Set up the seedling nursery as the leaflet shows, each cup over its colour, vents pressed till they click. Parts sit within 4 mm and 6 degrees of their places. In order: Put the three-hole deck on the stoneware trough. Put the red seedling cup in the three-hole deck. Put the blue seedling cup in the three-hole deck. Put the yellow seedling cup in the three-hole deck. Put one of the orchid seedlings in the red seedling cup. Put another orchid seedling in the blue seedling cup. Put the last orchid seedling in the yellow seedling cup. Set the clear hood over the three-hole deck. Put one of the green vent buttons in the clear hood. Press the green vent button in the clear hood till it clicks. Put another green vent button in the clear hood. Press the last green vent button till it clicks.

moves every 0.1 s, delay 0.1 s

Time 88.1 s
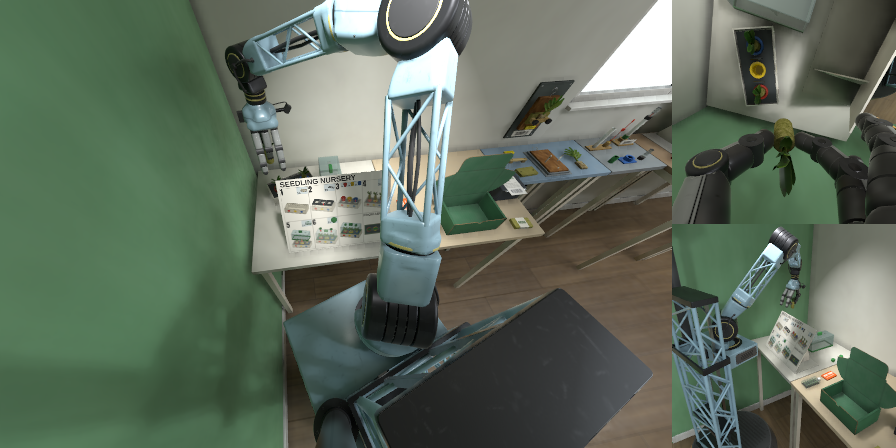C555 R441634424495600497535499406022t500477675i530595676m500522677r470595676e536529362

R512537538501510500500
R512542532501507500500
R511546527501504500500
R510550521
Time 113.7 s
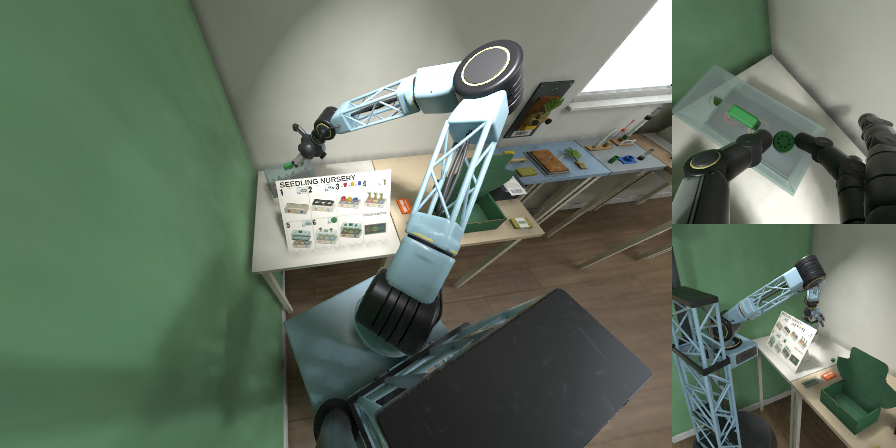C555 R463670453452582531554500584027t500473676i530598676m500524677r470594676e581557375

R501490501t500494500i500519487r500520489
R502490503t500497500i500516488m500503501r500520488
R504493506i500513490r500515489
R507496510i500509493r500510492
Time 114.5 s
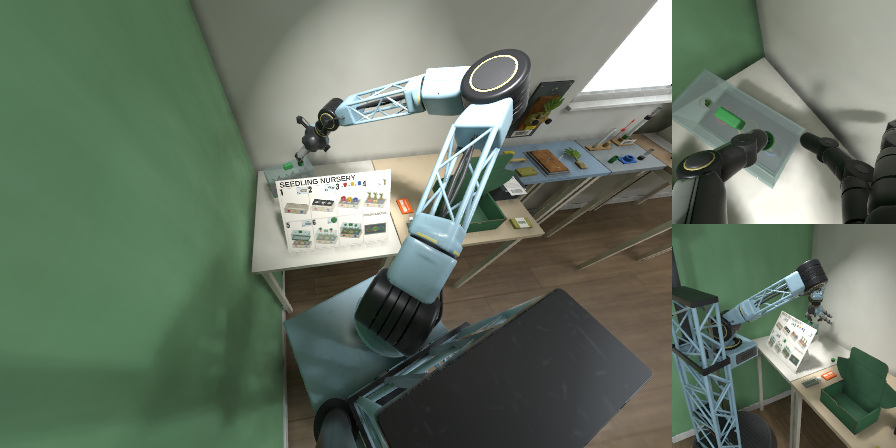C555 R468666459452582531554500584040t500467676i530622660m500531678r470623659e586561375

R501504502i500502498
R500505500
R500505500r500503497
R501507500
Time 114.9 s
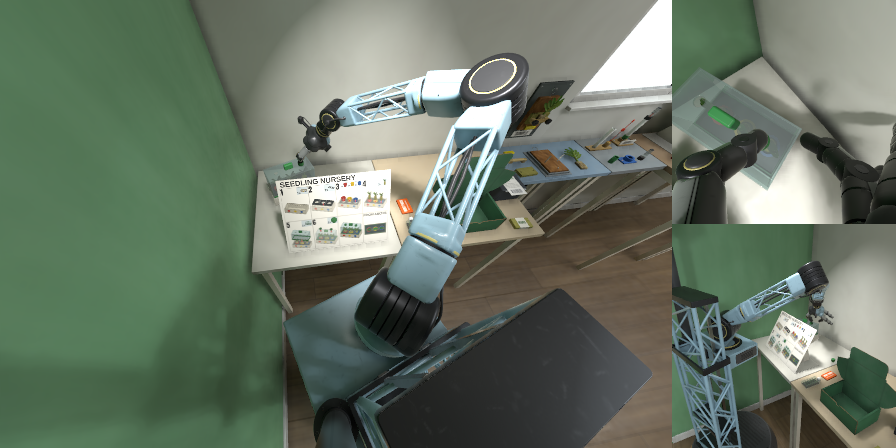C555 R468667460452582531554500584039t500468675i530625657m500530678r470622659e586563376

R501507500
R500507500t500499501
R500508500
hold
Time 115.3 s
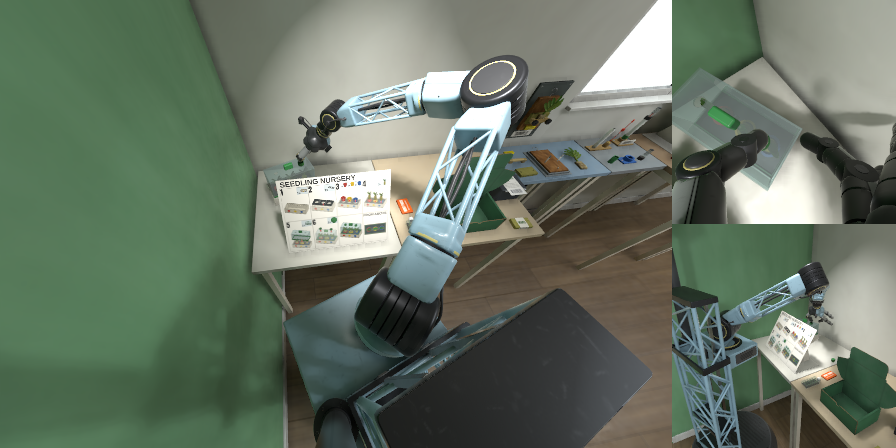C555 R468667460451582530554501584039t500468675i530625657m500530678r470622659e587564377

hold
R500502501t500495502m500502500
R502496500
R511487498501502499500t500495502e502484488
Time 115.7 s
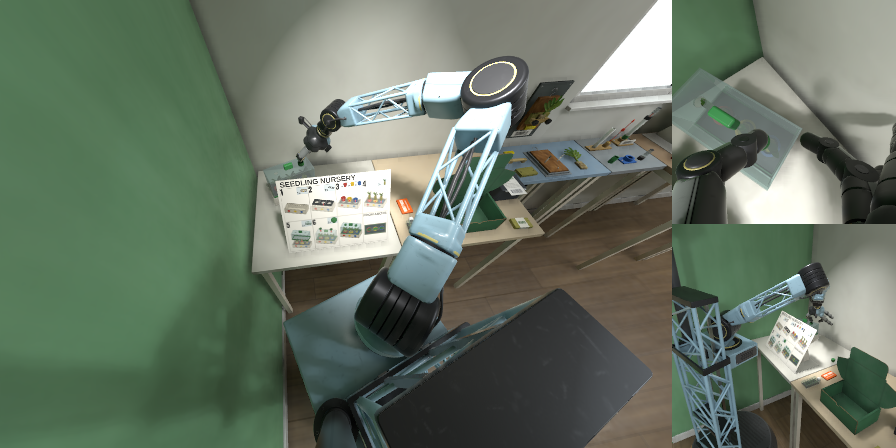C555 R468667460451582530554501584041t500467676i530625657m500531678r470622659e587564377

R522479496501504499500t500498500
R536481495501505500500t500500499
R545488494500506500500t500501499
R550494494500507500500
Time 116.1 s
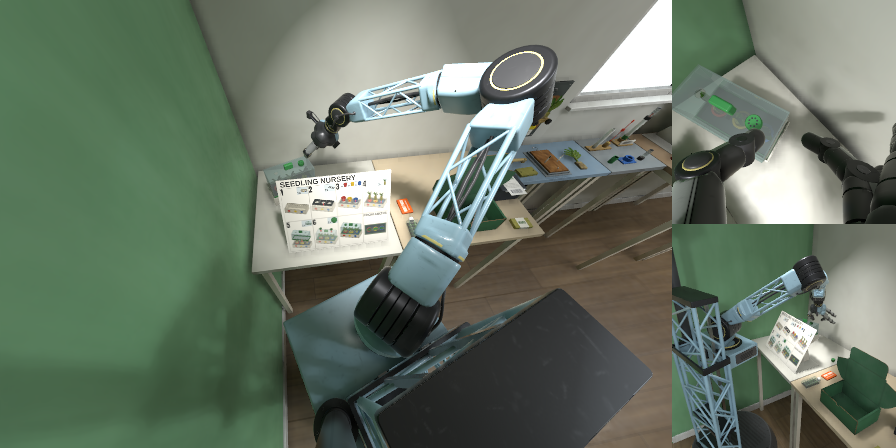C555 R480660458454582534559500581045t500464676i530625657m500532678r470622659e592557369

R550498493500507500500e522486470
R550502493500508500500e520487471
R550504493500508500500e520491472
R550506493499507500500e519494474
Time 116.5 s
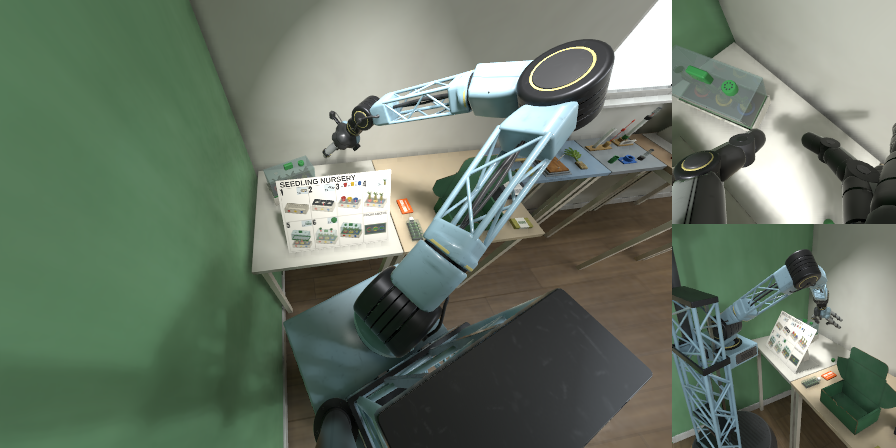C555 R502660455458582540568500573044t500465676i530625657m500532678r470622659e602552356

R549509494499507500500e518495476
R548513494500507499500e516497478
R548516494500507499500e514498480
R546519493500507500500
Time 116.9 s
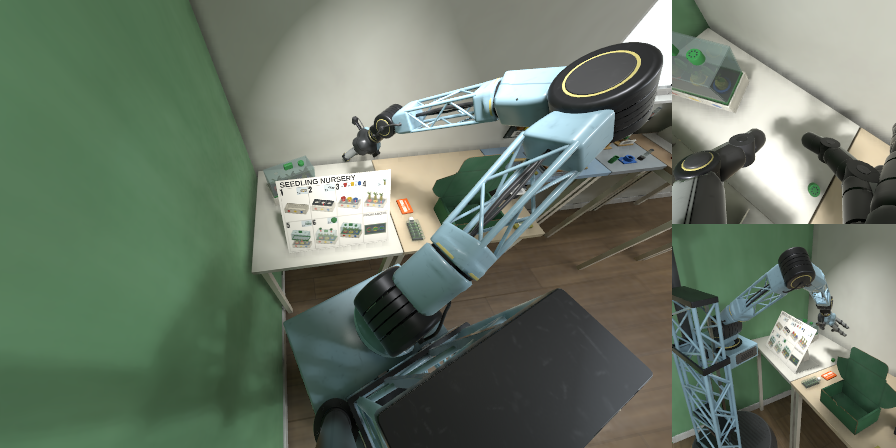C555 R523664453463582544575500566044t500465676i530625657m500532678r470622659e610549345

R545522494500507500500
R542527494500507500500
R537532495499506500500
R531537496500505499500e495500507
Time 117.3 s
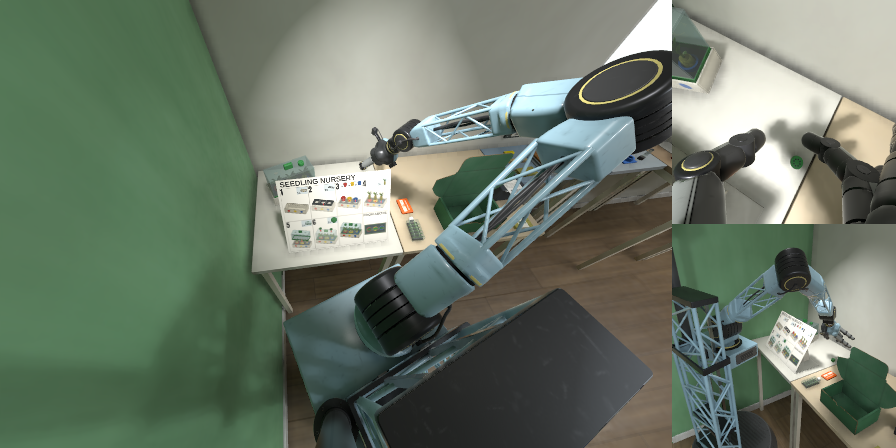C555 R542674450467582547582500558044t500465676i530625657m500532678r470622659e615550339

R525539497500504499500e484495515
R515536497e477492521
R509530499500502500500e470490525
R505522500e469488522
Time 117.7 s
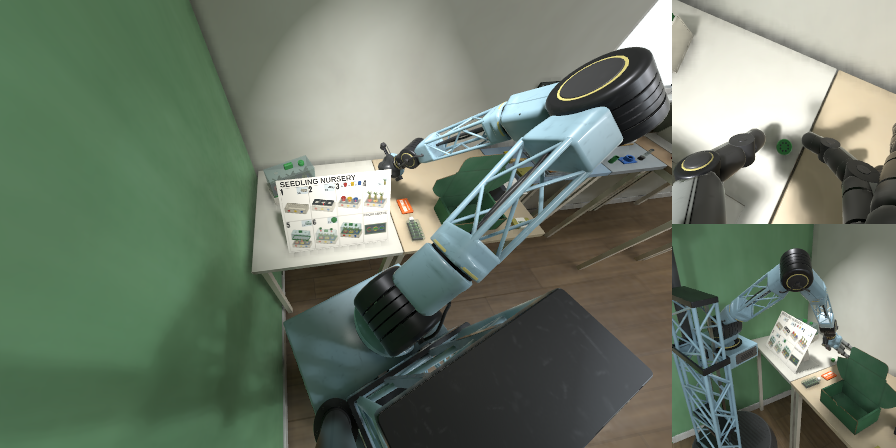C555 R551690449469582548584500554044t500465676i530625657m500532678r470622659e612550344

R501513500
hold
hold
hold
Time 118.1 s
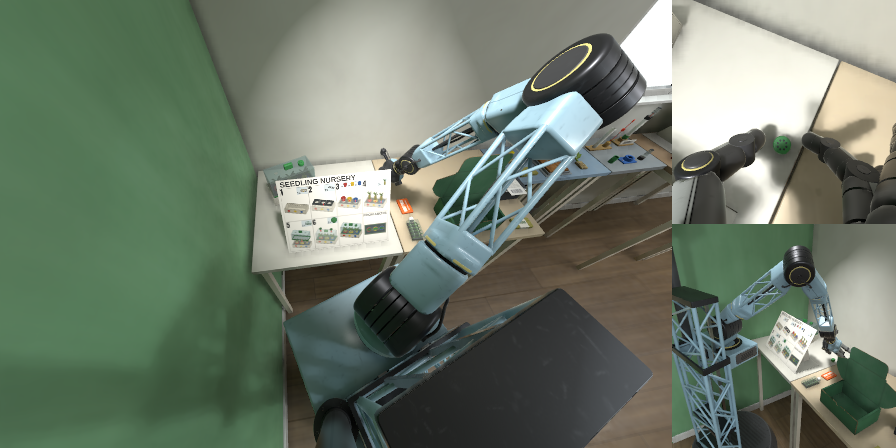C555 R552695449469582549585500553044t500465676i530625657m500532678r470622659e604548350

hold
R500504499t500501500m500498500r500502498
R501508498t500505499i500498502m500493498r500501499e480493511
R500512498t500502500i500500499m500498500r500503497e473492516
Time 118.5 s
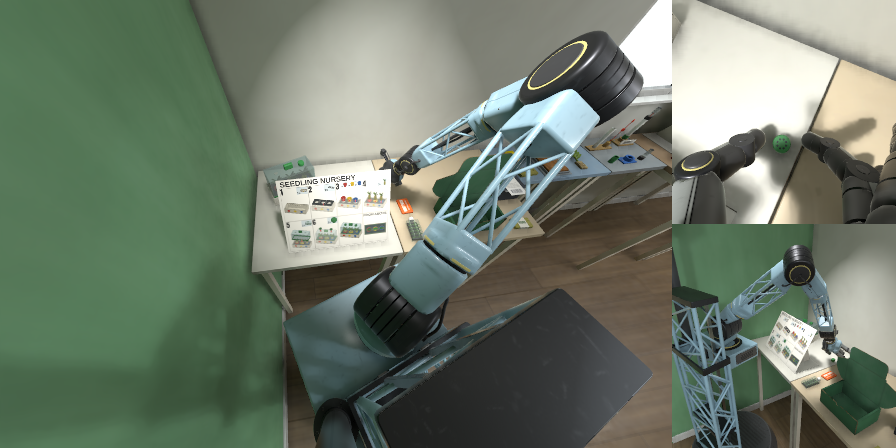C555 R552696449469582549585500553043t500465676i530625657m500531678r470622660e602547351

R500514498t500503499i500499500m500496499r500503497e475495517
R501514498t500501500i500501499m500502501r500505496e480500516
R501513499e484502514
R500510500r500503497e489502510
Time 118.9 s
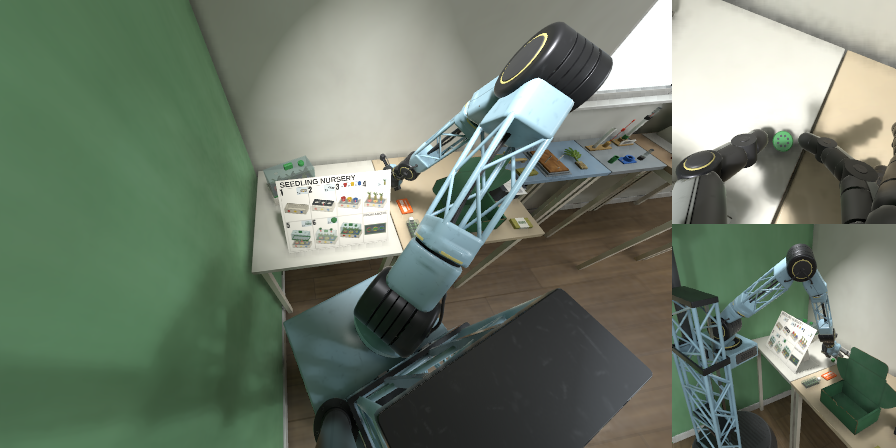C555 R552702448469582548585500553037t500468675i530624657m500529678r470623658e593546358

R500506500m500501500e493502506
Re496500503
R500500500
hold
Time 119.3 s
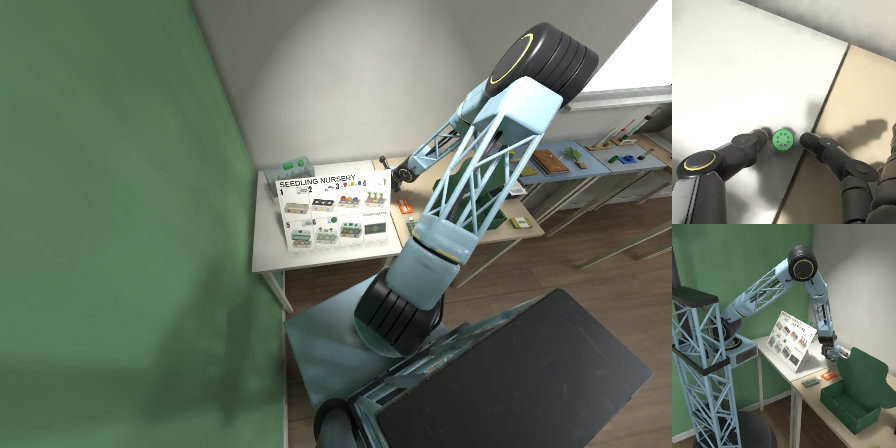C555 R552705448469582549585500553039t500468676i530625657m500530678r470625657e590547361

hold
Rt500501500m500498500
Rt500505500m500495500
R500500500t500508500m500491500
Rt500510500m500495500
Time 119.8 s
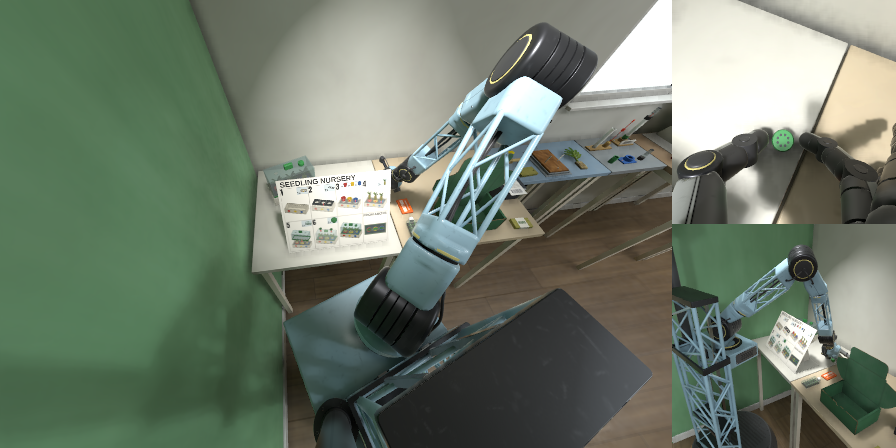C555 R552705448469582548585500553035t500469676i530625657m500528678r470625657e590547361

Rt500504500m500495500
Rt500501500m500496499
Rt500504498i500495504m500487496r500495504
Rt500510496i500493506m500481492r500493506
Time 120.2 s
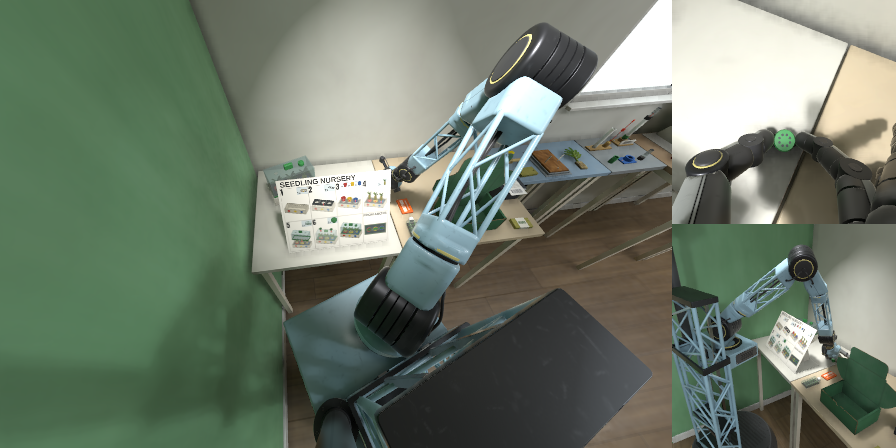C555 R552705448469582549585500553025t500475676i530625657m500524679r470625657e590547361

R500499500t500513495i500492506m500480492r500492506
R500494500t500514495i500492506m500480492r500492506
R500489500i500492506r500492506
R500485499i500492505r500492505
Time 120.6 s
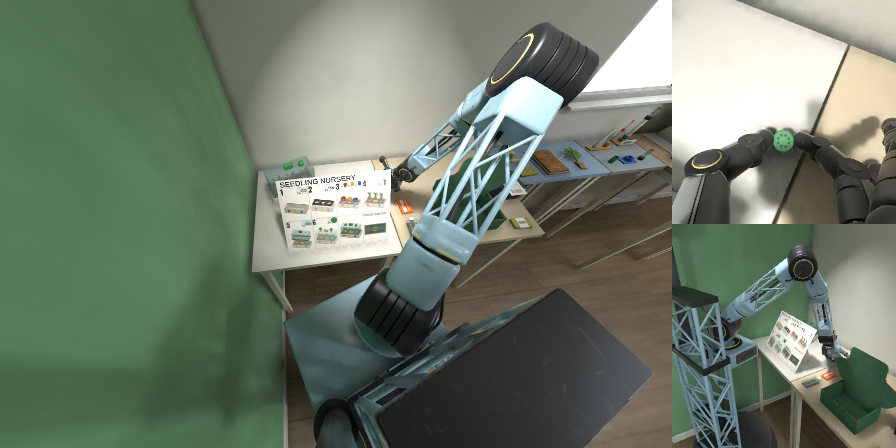C555 R552704448469582549585500553022t500476675i530616664m500521677r470616664e590546360

R499483499i500492505r500492505e511494484
R499481500i500492505r500492505e511494484
R499481500i500492505r500492505e505491486
R498478500500499500500i500492504r500492504e484481491
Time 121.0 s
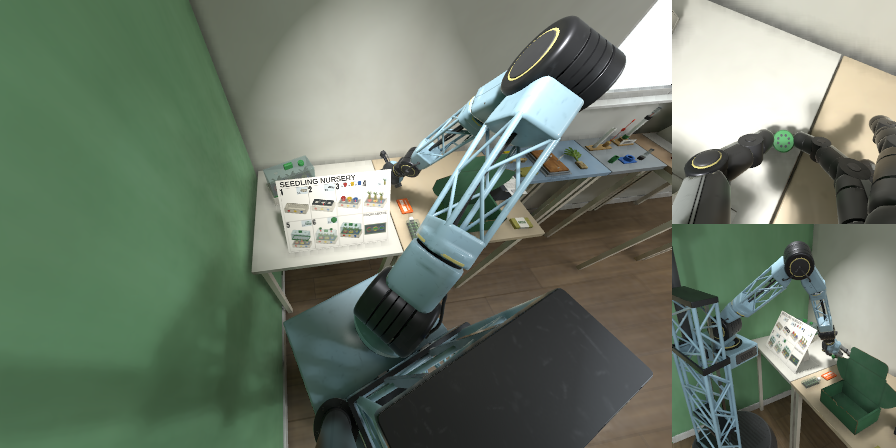C555 R552696448469582548585500553022t500476675i530606670m500521677r470606670e594543354

R494471500500498500500i500492504r500492504e464471493
R490465499500497500500e457467490
R485461498500496500500e454467487
R478457498500494500500e450468485
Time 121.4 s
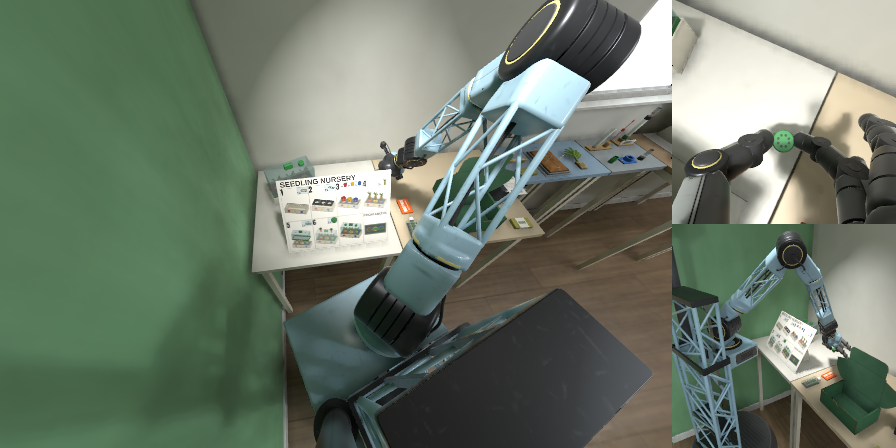C555 R550684448468582548583500555022t500476675i530597675m500521677r470597675e583533349

R469456498500492500500e451471484
R463460498500490500500e458477485
R459465498500488500500e465483487
R456469498499488500500e471487489
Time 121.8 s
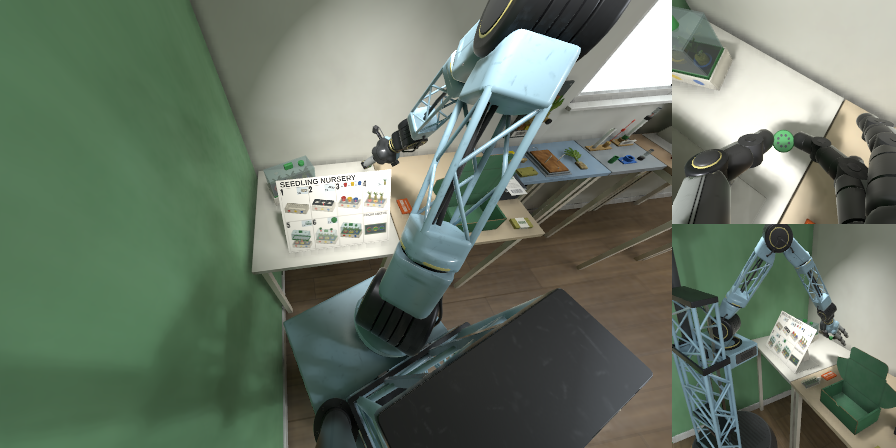C555 R537666447463582544576500564022t500476675i530596676m500521677r470596676e564520343

R453474497500487500500e476490492
R451478497500486500500e479493495
R449482497500486500500
R448485497500485500500
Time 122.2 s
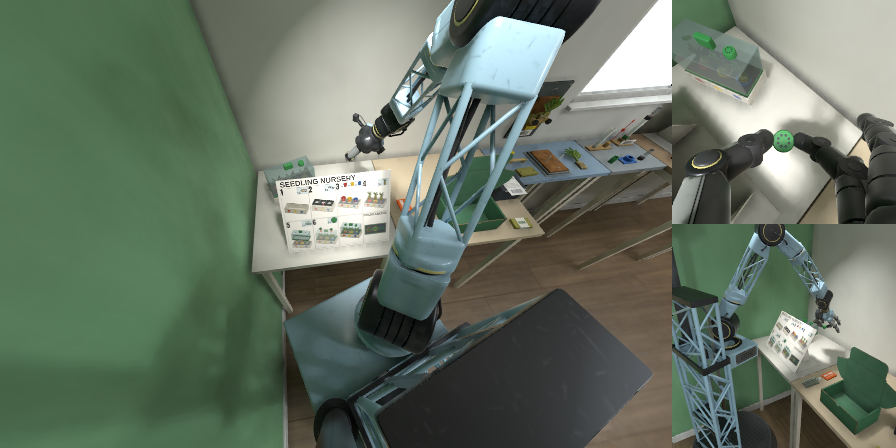C555 R517655445456582536563499578022t500476675i530596676m500521677r470596676e552516339

R447488496500485501500
R447491496500485501500
R447495497500485500500
R446498497500485500500
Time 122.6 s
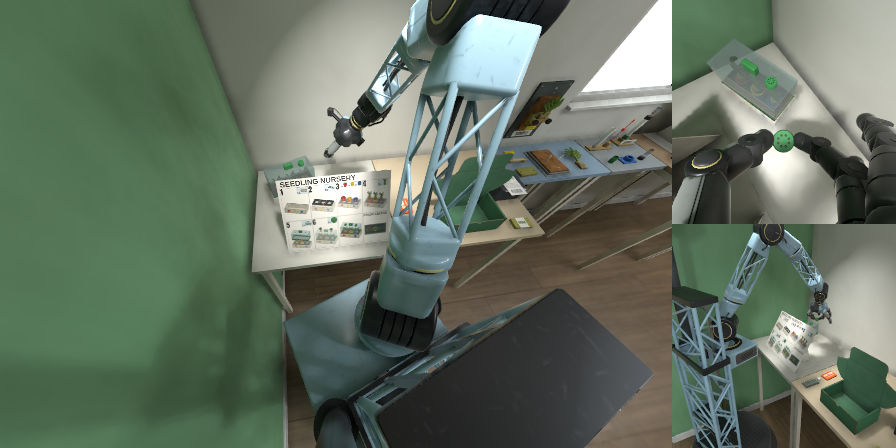C555 R494649444449582526544499590022t500476675i530596676m500521677r470596676e545516340

R445501497500485501500
R446504496500485501500
R447509496500486500500
R447512497500486500500
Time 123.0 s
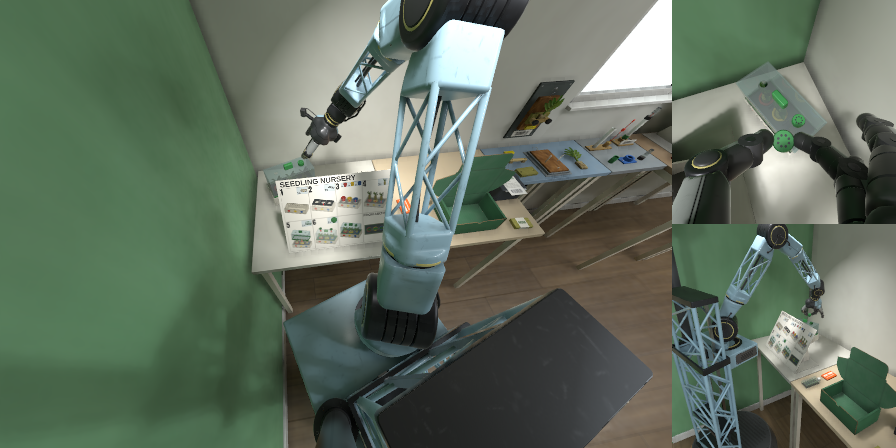C555 R471650442444582514523499597022t500476675i530596676m500521677r470596676e539519348

R450518497500486501500
R455524497500488501500
R465528498500491501500
R476528498501494500500
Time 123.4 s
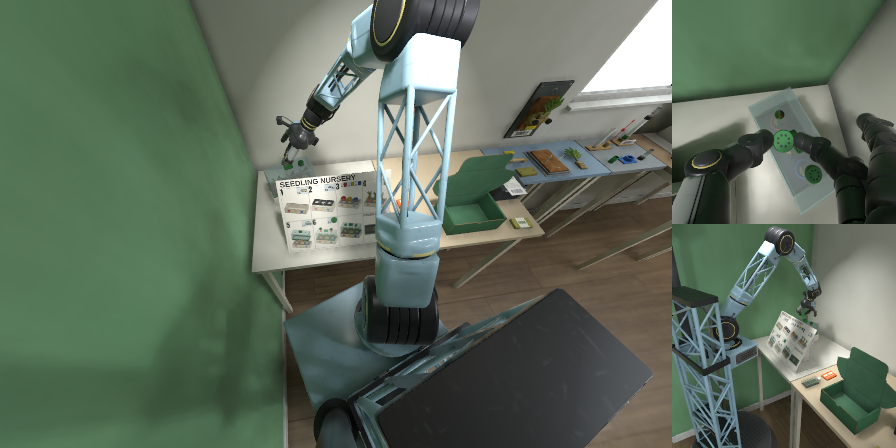C555 R449657440443582502503500600022t500476675i530596676m500521677r470596676e531528359

R488524499501496500500
R495516500
R499508500
R500503499
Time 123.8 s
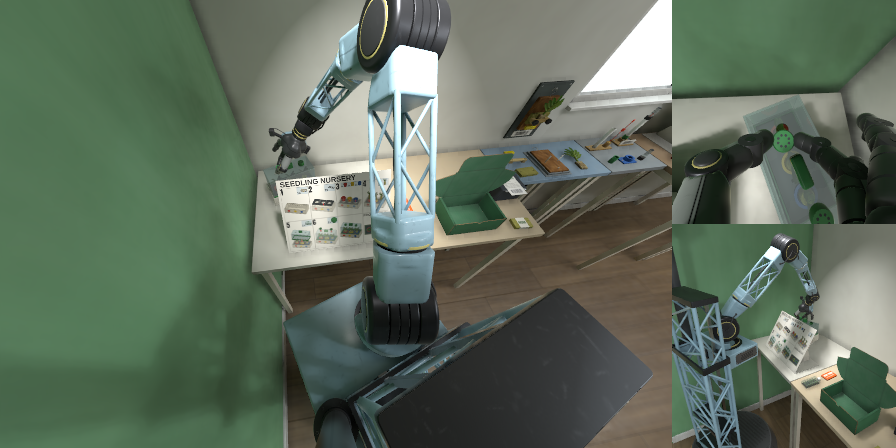C555 R442667440443582498496499600022t500476675i530596676m500521677r470596676e529534367

hold
Ri500499500m500481493r500499500
hold
R498500500
R494500499
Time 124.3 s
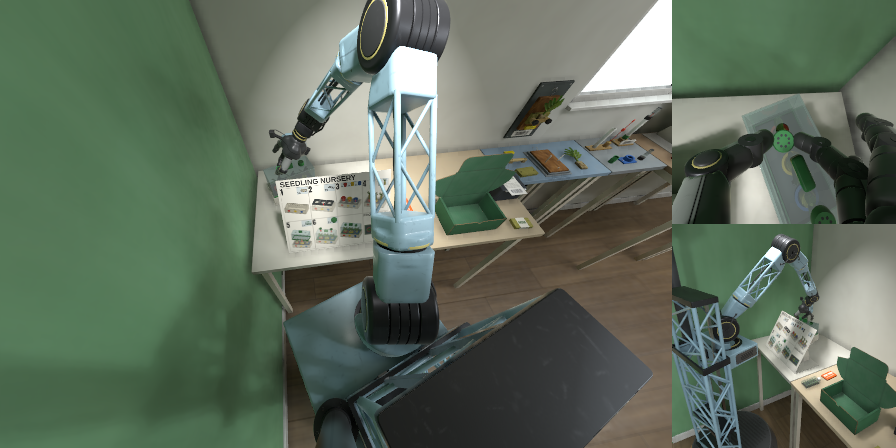C555 R442668440443582498496499600022t500476675i530595676m500521677r470595676e529535368

R491500499
R491499499
R493500499
R495500499
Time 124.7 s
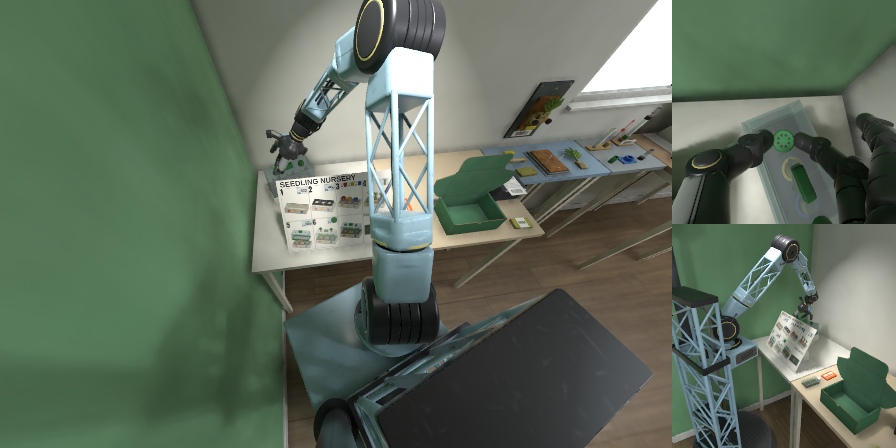C555 R439668439443582498496499600022t500476675i530595676m500521677r470595676e527535368

R498501499499500500500
R500502500
R500502500
R500502500
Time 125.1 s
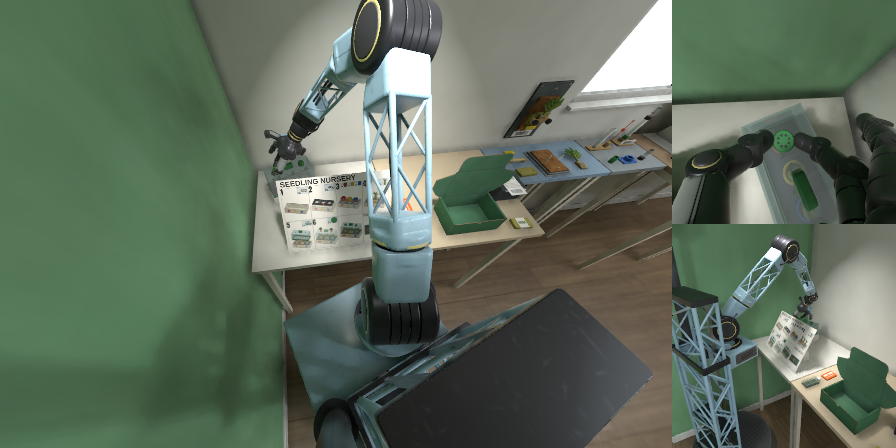C555 R438669439443582498496500600022t500476675i530595676m500521677r470595676e526536368

R500502499
R500502500
hold
hold
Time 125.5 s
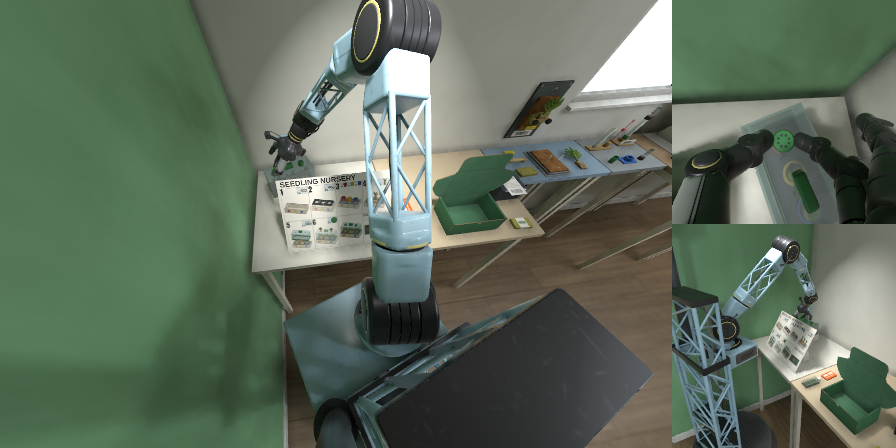C555 R438670439443582498496500600022t500476675i530595676m500521677r470595676e526536369

Rm500482494
Rt500506498m500491497
R500501500t500499500m500499500
Rm500500499
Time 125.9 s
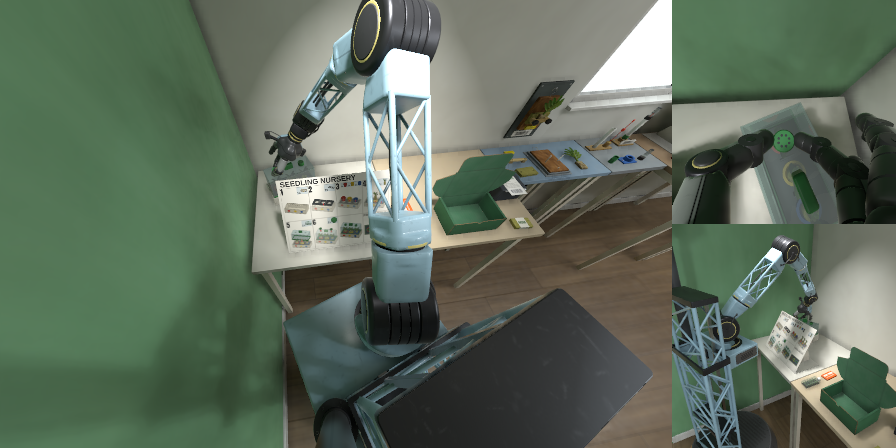C555 R438670439443582498496500600023t500476675i530595676m500522678r470595676e526536369

R500501500t500499500m500500499
Rt500499500m500500499
R500499500t500498500i500502499m500501500r500502499
R500496500t500494500i500506498m500506500r500505498
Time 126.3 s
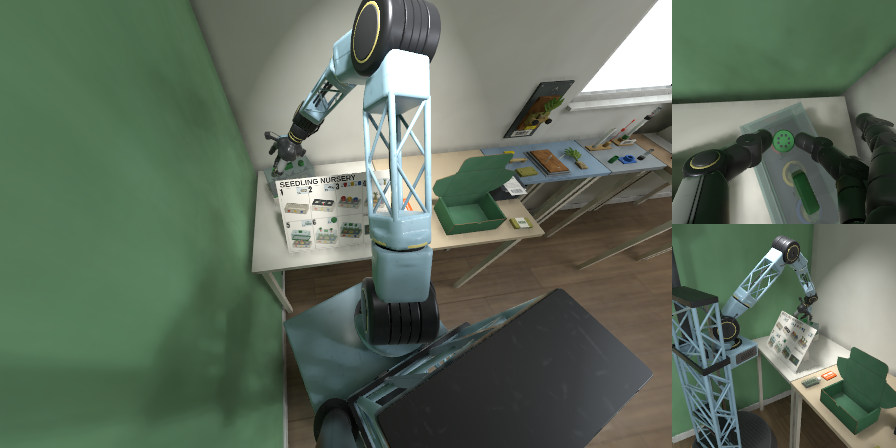C555 R438670439443582498496500600026t500474676i530595676m500523677r470595676e526536369

R500493500t500493500i500515492m500508500r500515492
R500492501t500495500i500517490m500506500r500517490
R500492503t500498500i500516490r500516490
R500493508i500513491r500513491
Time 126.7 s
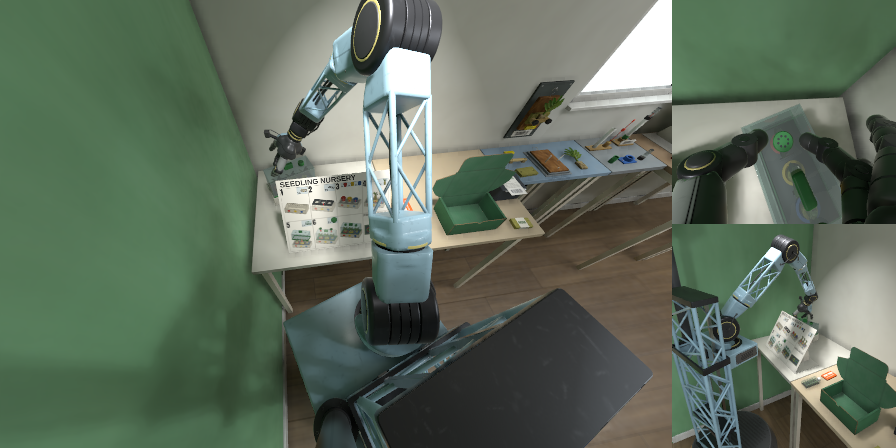C555 R438668439443582498496500600039t500468676i530608669m500530677r470607669e526535368

R500495512i500511492r500510493
R500498516i500507494r500508494
R499500516
R499502512i500502498r500502498
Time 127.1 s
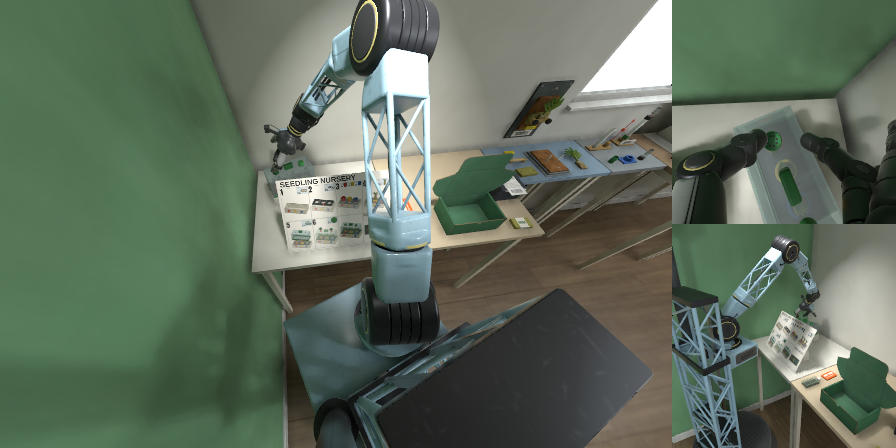C555 R438666444443582498496500600040t500467676i530623659m500531678r470623659e525536369

R499504506
R500504502
R500504501r500503497
R500506500
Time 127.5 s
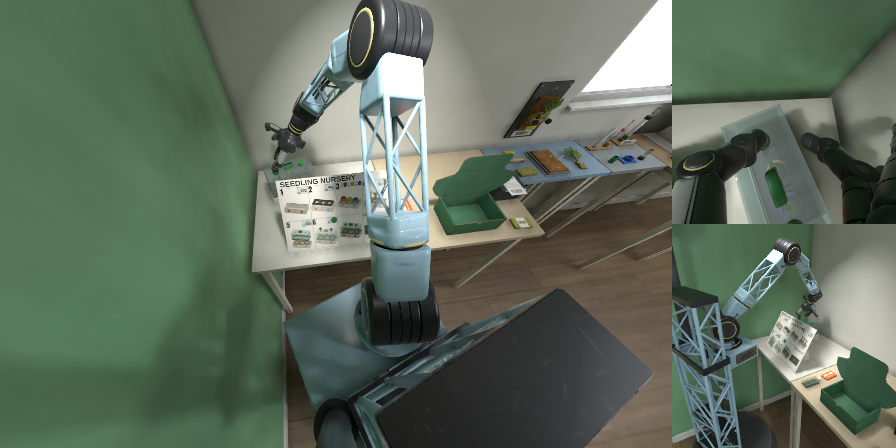C555 R437667447443582497496500600040t500467676i530624657m500531678r470622659e524539371

R500507500
R500508500
Rt500500501
R500508501
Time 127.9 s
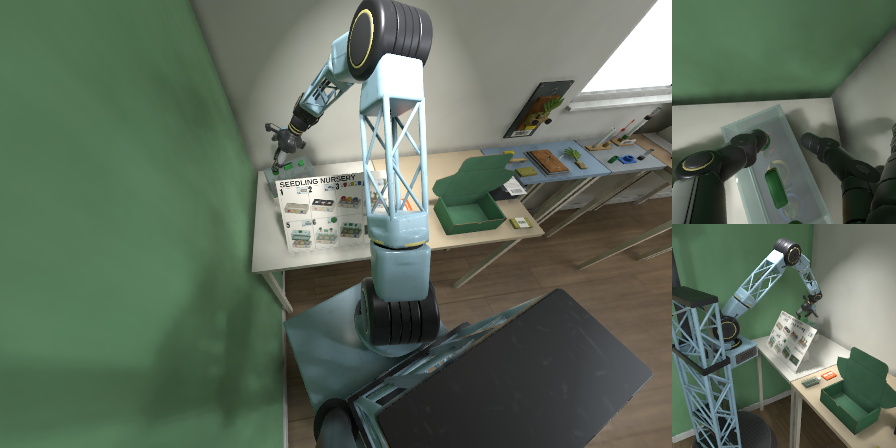C555 R437667448442582497496501600040t500467675i530624657m500531678r470622659e524539372

hold
hold
R500503499t500497501m500503500
R501496498502501499500t500492501m500506500
